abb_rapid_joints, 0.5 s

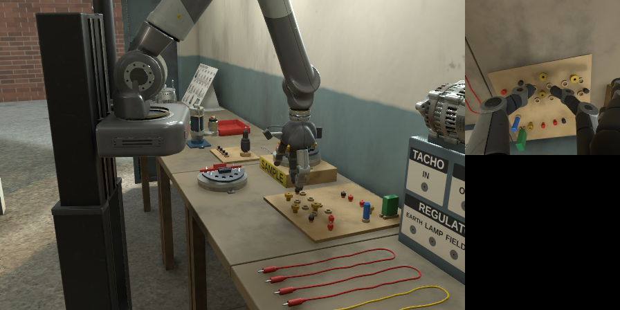R joints -4 31 9 127 -19 27 -80, 468 85 916, -1 0 -100, -10 99 0, 29, tips 0 -27 176, 30 124 157, 0 25 178, -30 124 157. Torso joints 844. Base. Camera 256 -1108 1353, 2 96 -29, 100 -3 -1
MoveAbsJ [-3.5,31.4,9.2,126.6,-19.4,26.9,-79.6], vmax, fine, tool0;
g_MoveTo 29.4;
Set_thumb [0.0,-27.4,175.8];
Set_index [30.3,124.3,156.8];
Set_middle [0.0,25.4,177.8];
Set_ring [-30.3,124.1,157.2];
Set_torso [843.7];
Set_base [0.0,0.0,0.0];

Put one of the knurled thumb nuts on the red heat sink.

MoveAbsJ [-5.2,37.1,7.2,126.2,-19.6,19.8,-76.0], vmax, fine, tool0;
g_MoveTo 30.3;
Set_thumb [0.0,-27.7,175.8];
Set_index [30.3,124.4,156.8];
Set_middle [0.0,25.5,177.8];
Set_ring [-30.3,123.7,157.5];
